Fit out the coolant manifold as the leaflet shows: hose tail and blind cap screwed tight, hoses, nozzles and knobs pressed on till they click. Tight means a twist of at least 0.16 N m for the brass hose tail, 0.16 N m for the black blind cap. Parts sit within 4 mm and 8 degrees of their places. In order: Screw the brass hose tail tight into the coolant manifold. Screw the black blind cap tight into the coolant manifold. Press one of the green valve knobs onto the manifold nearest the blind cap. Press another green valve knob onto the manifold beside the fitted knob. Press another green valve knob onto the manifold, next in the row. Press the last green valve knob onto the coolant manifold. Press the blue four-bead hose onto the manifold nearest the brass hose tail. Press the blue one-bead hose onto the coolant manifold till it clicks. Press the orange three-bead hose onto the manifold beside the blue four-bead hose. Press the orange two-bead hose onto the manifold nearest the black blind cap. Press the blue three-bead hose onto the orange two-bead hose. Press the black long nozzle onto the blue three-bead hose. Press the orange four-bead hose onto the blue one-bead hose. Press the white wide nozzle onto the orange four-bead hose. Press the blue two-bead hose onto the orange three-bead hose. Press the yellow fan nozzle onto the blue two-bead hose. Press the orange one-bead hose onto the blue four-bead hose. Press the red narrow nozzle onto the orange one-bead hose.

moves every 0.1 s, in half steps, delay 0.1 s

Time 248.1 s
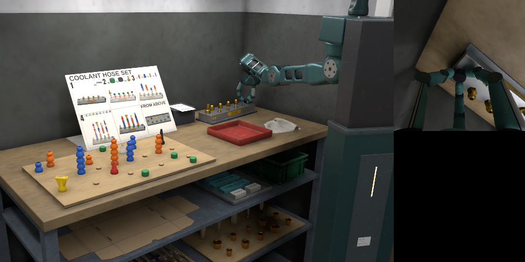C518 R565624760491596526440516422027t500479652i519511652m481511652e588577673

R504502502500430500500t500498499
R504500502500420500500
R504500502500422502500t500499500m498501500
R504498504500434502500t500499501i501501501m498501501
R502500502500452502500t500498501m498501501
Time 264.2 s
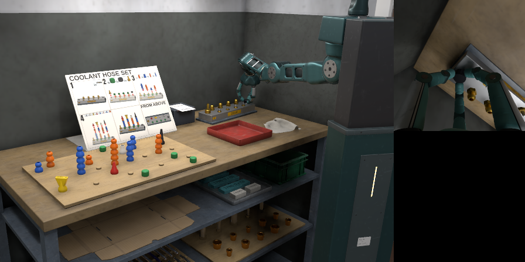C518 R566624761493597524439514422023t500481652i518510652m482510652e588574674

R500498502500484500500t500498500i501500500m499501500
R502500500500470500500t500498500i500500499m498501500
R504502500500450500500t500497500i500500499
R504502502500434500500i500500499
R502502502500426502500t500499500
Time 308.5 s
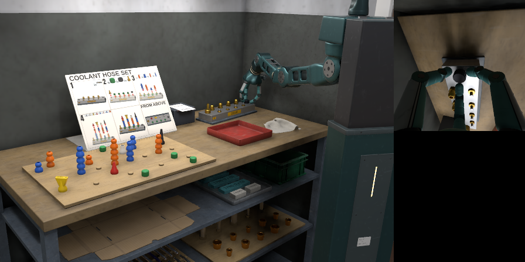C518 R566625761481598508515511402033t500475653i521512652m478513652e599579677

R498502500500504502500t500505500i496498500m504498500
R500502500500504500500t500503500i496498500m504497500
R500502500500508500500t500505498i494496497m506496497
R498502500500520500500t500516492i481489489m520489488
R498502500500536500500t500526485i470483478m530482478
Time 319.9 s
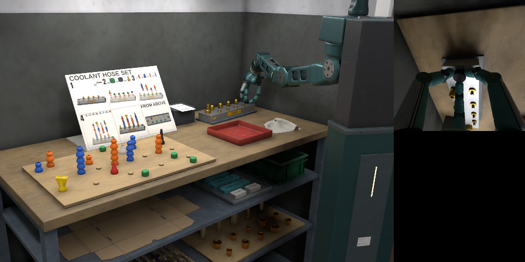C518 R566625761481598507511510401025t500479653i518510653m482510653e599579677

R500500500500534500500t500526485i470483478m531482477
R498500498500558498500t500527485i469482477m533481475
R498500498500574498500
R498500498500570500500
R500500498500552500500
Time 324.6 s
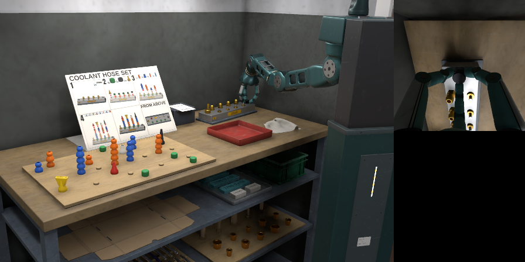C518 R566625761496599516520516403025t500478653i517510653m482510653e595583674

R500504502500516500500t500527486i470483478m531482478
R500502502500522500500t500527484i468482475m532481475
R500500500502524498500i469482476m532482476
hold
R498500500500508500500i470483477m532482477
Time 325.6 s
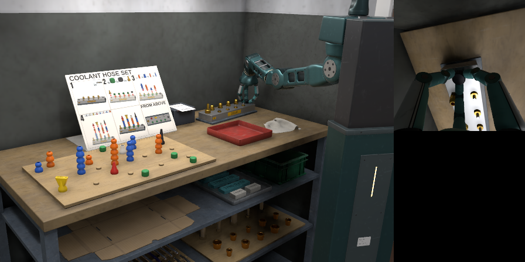C518 R566626761499599516504516401021t500481652i515509651m483510651e592581674

R498500502502524500500
R498500502502522500500
R498500502500514498500i470484478
hold
Ri469484478
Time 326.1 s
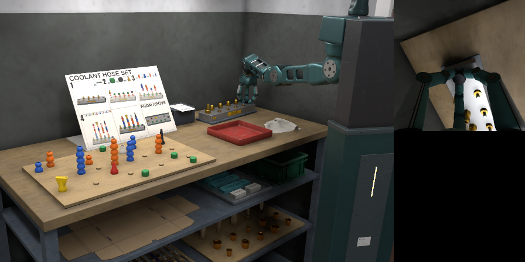C518 R566626761502599516489516402021t500481651i515509651m483510651e590576674

R500500500502502500500i469484478
Ri469484478
Ri469484478
Ri469484478
Ri469484478
Ri469484478
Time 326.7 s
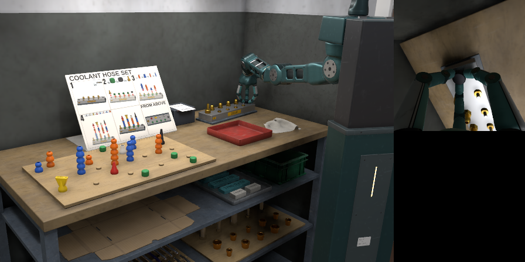C518 R566626761502599516488516402021t500481651i515509651m483510651e590576674

Ri469484478m532482477
R500502502i469484478m532482477
Ri469484478m532482477
Ri469484478m532483477
Ri469485478m532483477
Ri469485478m532483477
Ri469485478m532483477
Rt500514494i483492491m518490491
Rt500501500i499500500m501500500
Rt500499500i501500500m499500500
Rt500499500i501500500m499501500
R500504502t500498499i501500499m499501499
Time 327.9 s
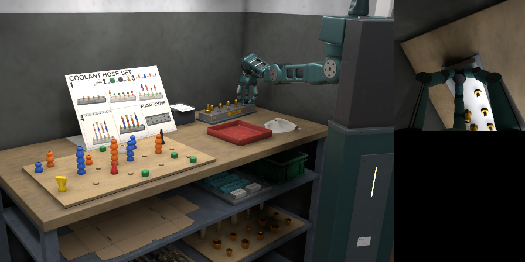C518 R566625761502599516488517402025t500480652i518510652m481511652e589576674

Rt500498500i501501500m498501500
Rt500497500i503501500m497502500
Rt500498500
hold
Ri502501501m497502501
hold
Ri502501501
Ri503501500
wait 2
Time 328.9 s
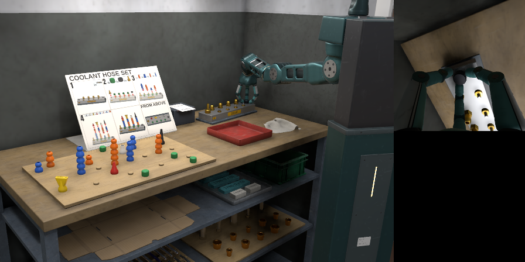C518 R566626761502599517488517402031t500476652i520512651m479512651e589575674

R500502500500498500500i502501501
R500502500500496500500
R500502500498490500500i500500501
R500502500498482500500m498501502
R500502500500472500500
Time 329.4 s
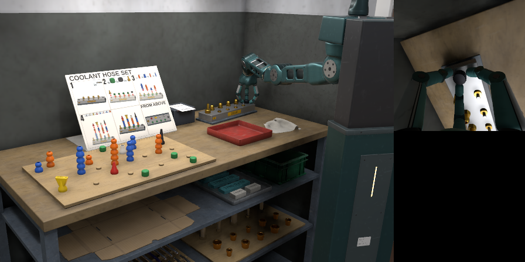C518 R566625761501599516492516402032t500476652i521512651m478512651e590576674

R500502498500464500500
R502502498500466500500i499500500
R502502500500474500500
R500502500500486500500
Rm498501500
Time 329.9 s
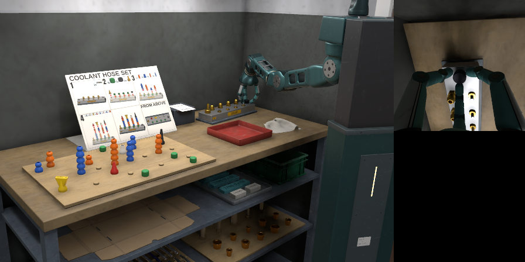C518 R565625761497599516517516403032t500476652i521512652m478513652e594583674

hold
hold
R502502500t500503501i497499501m502499501
hold
Rt500503501i497498501
Rt500500501i496498500m504498500
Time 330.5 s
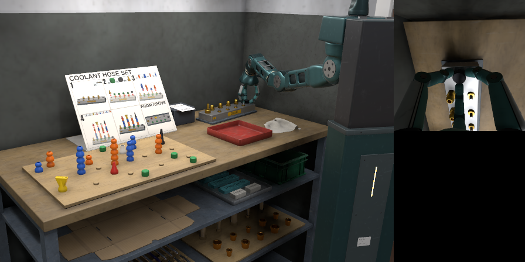C518 R565625760497599516518516403028t500478653i519511652m480512652e594583674

Rt500500499i496497500m504498500
Rt500500499i500500499m504498500
Rt500507498i494497498m505497498
R500504502500504500500t500518493i481489489m518489490
R500502502500510500500t500527486i469482478m529483479
R500502502502516500500t500529483i467481474m532481475
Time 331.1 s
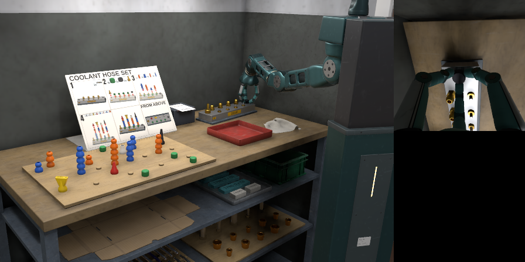C518 R566625760497599516517516403022t500480653i516509652m483510652e594583674

R500500500502522500500
R500500500500524500500t500527484m532482476
R498500502500526500500i468481475
R496500502500526500500i469482476
R496500502
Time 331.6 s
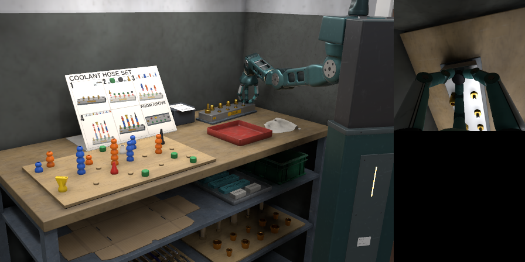C518 R566626760500599516500516401021t500481652i514508651m482510651e592580674

R496500504502508500500
R498500504
hold
hold
hold
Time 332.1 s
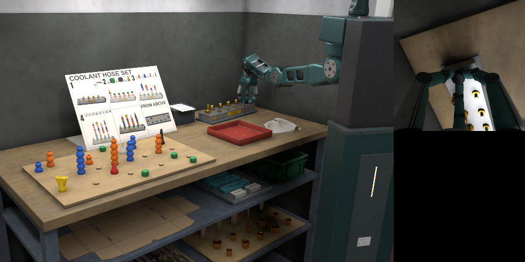C518 R566626760501599516493516402020t500480652i514508651m483510651e590579674

hold
Ri470483477
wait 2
Rt500523487i475486483m526484482
Rt500509496i490494495m511493495
Rt500499500i500500501m500500501
Rt500499500i501501500m499501500
Rt500499500m499501500
Rt500498500i501501499m499501500
Rt500496500i504502500m496502500
Ri506503500m495503500
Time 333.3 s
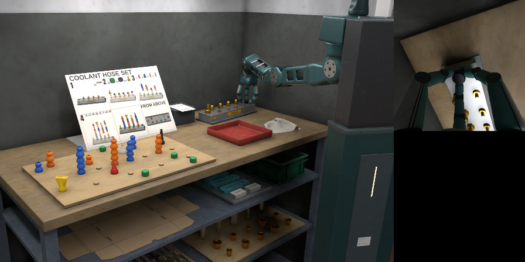C518 R566625760501599516493516402026t500477653i517510652m481511652e590578674

Rt500497500i507504501m494504501
Ri507504501m494504501
hold
Ri505503501m495503501
Rm495503502
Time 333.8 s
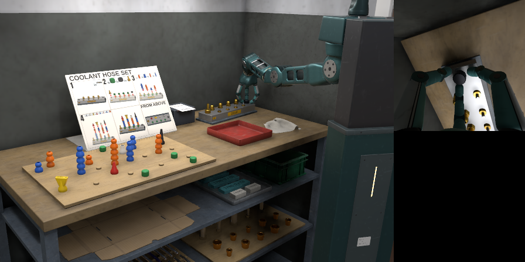C518 R566625761501599517493517402037t500473653i523513652m477514652e590578674

hold
Ri502501502
R496500498
R494478494
R490456484i501500501
R477454456500498500500i498499500m498501501
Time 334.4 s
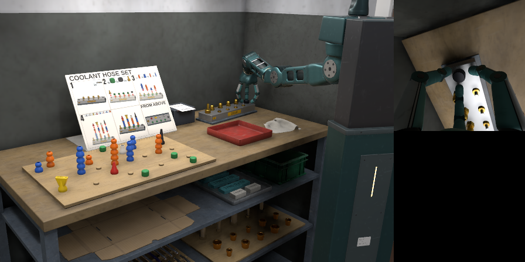C518 R565622760501599517493517402042t500473653i526515653m473516653e590579674

R463476421496496500500i497498499m503498500
R454494401496494500500m505497499
R450498397496494500500
R450500397496496498500
R450500395494496498500
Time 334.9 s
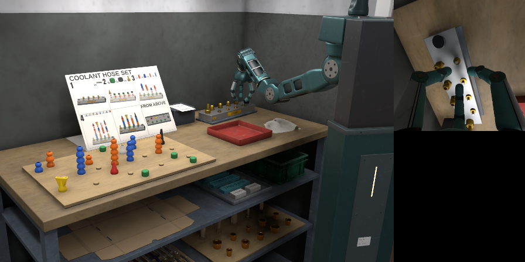C518 R555618739500599515496515401037t500473653i523513653m476514653e585594665

R448500395494496500500
R450500395496496500500
R450500395496496498500
R450500395494494498500
R448500395
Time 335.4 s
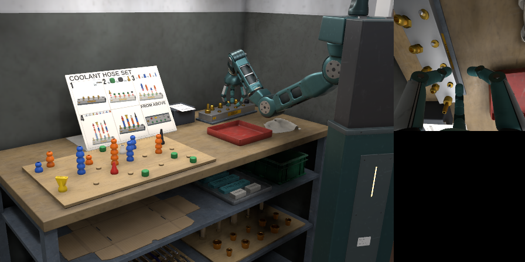C518 R542617712500599513500513401037t500473653i523513653m477513653e577605651

R450500397496496500500
R450500395496496500500
R450500397496494500500
R450500395496494502500
R450500397498496504500
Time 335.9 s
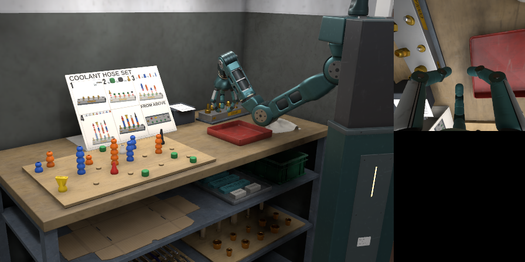C518 R529617685499599510505510401037t500473653i523513653m477513653e569609637

R450500397502496508500
R452500397504494510500
R454500395502494512500
R452500395502496514500
R452500397500496514500
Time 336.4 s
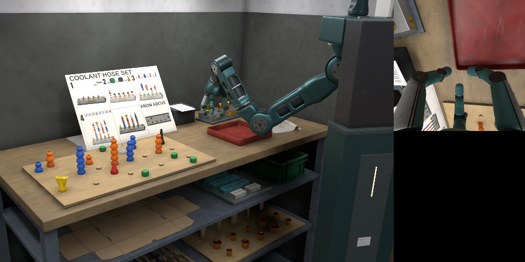C518 R516617658490599512508513401037t500473653i523513653m477513653e563613621

R452500397498494514500
R452500397498494514500
R452500397498494514500
R452500397496494510500
R450498397492494506500
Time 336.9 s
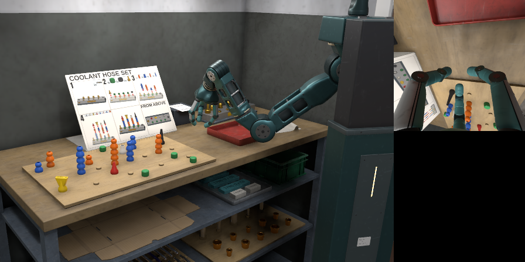C518 R503617631478597510511513402037t500473653i523513653m477513653e561614605

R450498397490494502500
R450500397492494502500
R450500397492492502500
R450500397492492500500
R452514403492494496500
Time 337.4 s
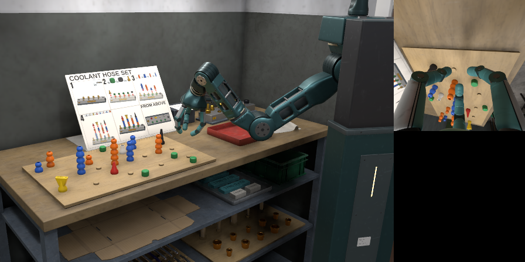C518 R490617604476597502517506402037t500473653i523513653m477513653e556608592

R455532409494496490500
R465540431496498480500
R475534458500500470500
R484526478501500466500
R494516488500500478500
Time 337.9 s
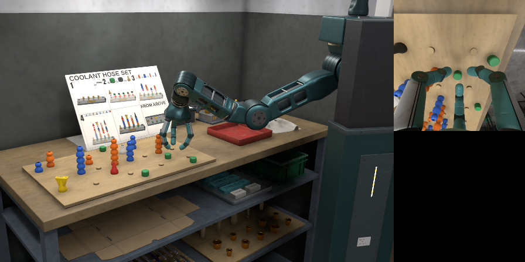C518 R481625586493600500519501402037t500473653i523513653m477513653e549595582

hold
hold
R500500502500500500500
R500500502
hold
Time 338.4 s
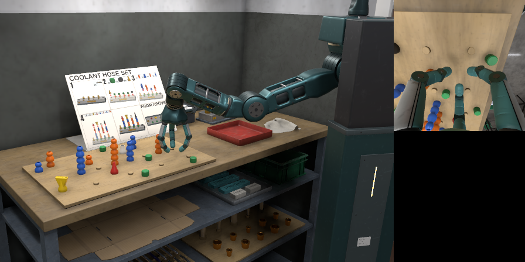C518 R481626585500600500519500402037t500473653i523513653m477513653e546588581

hold
R496472498
R490446496500498500500
R482446496502486502500
R482468496502474502500
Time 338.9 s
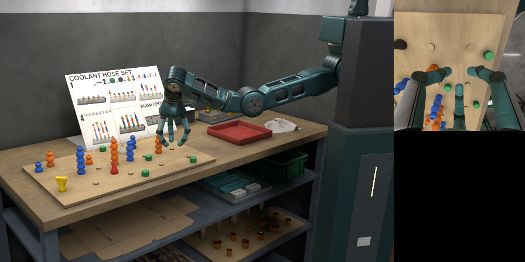C518 R479620584500600500520500402037t500473653i523513653m477513653e544584581

R484484496504466502500
R488490496504464504500
R490494496504462504500
R488496496502462504500
R486496496502462504500
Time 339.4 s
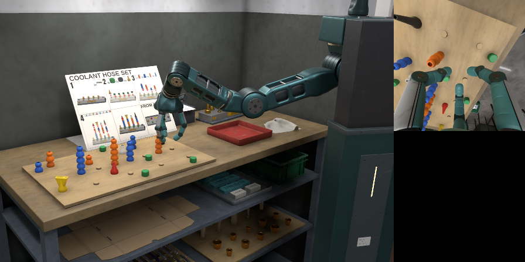C518 R475616583497600503550504413037t500473653i523513653m477513653e545585580

R486498498504462504500
R484498496504462504500
R482500496504462504500
R484502496504462504500
R486502496502462504500
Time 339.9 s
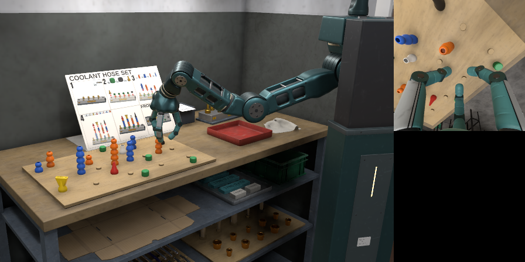C518 R471616582493600504576508435037t500473653i523513653m477513653e546589581

R486502496502462504500
R488504498502462504500
R490506496504462504500
R488506498504462506500
R484518496502468504500
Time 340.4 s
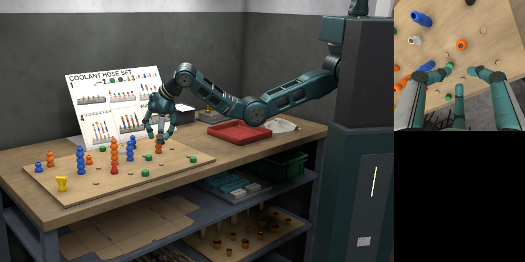C518 R468617581488599504593512465037t500473653i523513653m477513653e547593583

R480532496500474502500
R484544496
R490546498500496502500
R496532498
hold
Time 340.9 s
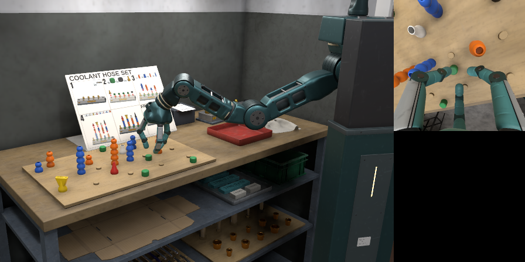C518 R464626580486599503597514480037t500473653i523513653m477513653e549596585

R500500498500500500500
hold
hold
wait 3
R500498500
hold
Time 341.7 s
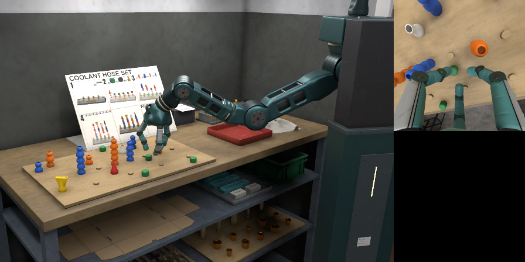C518 R464626580486599503597514480037t500473653i523513653m477513653e549597585

R500498500
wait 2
R496498498500508500500
R492498496500520500500
R486498494500528500500
R486500494500532500500
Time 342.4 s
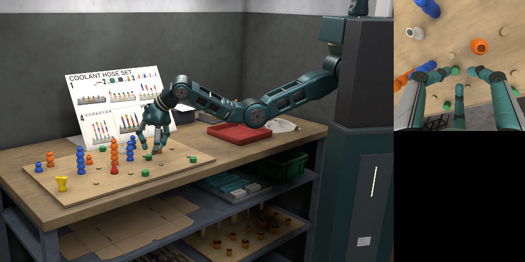C518 R463626580487599504595514471037t500473653i523513653m477513653e548595584

R486500494500526500500
R492502496502520500500
R496500498
hold
R500498502500500502500
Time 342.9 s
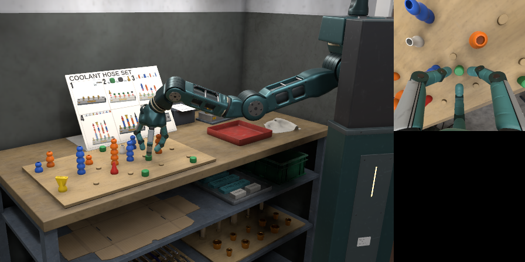C518 R460626579488599507588514455037t500473653i523513653m477513653e545587581

hold
hold
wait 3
R500502500
hold
hold
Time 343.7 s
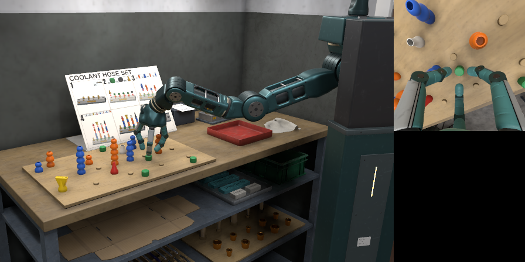C518 R460626579487599507588514455037t500473653i523513653m477513653e546587581

R500500498
hold
R500502500
R498514502498500498500
R496530504
R494532504
R498526502
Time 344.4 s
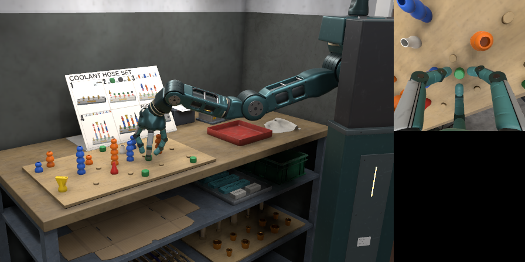C518 R459630579488599506588513455037t500473653i523513653m477513653e545587581

R500512500
hold
hold
Rt500504500i498499500m503499500
Rt500506500i496497500m504497500
hold
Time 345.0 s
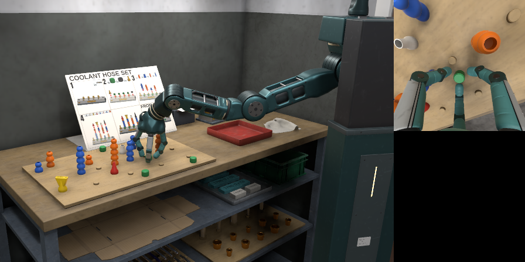C518 R459633579488599506588513455036t500474653i523513652m477513652e546587581

Rt500506500i496497500m504497500
Rt500506500i496497500m505497500
Rt500506500i496497500
Rt500506500i495497500m505497500
R500502500t500506497i493496496m507496496
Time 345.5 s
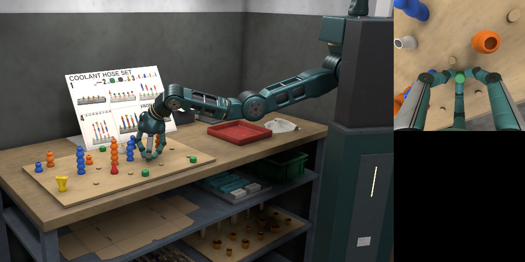C518 R459633579488599506588513455021t500483653i518510653m483510653e546587581

Rt500516491i480488487m521488487
Rt500526483i469482476m531482476
R500500500t500527483i467481474m533481474
hold
Rt500525484
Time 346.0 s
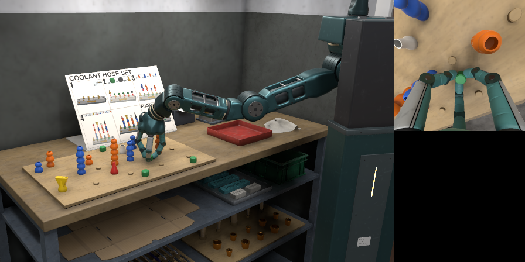C518 R459633579488599506588513455016t500486651i516509652m485509652e546588581

hold
Ri467481474
R500494500
R500470500
R500438500
